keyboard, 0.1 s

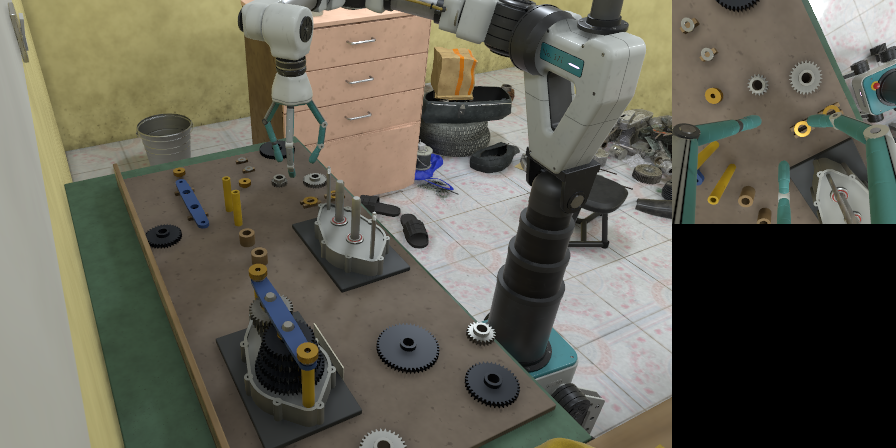R -81 608 1097, 1 100 0, 84 0 -54, 69, tips 0 -40 200, 35 20 199, -37 21 200. Base. Camera 1563, 1 57 82, 100 -1 0

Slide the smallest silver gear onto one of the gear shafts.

> a7 f9 w10 x18 middle 3 -1 0
